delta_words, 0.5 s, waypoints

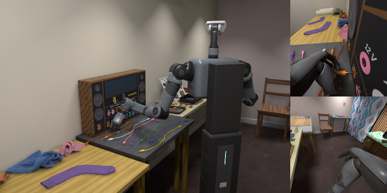R 624 480 2018, -21 89 40, 96 12 24, 71, tips 17 -13 122, 29 105 124, 6 44 75, -13 40 67. L -256 667 1669, -38 87 31, 25 -23 94, 1, tips 16 -33 107, 25 -55 109, 6 -45 64, -14 -43 56. Base. Camera 702, 0 25 97, 100 1 0

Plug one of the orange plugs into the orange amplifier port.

R right 0t500500500i500501500m500500500r501500501 L left 4 up 4 away 2 close 1t502494498i499505497m500500500r500500500 B500500500
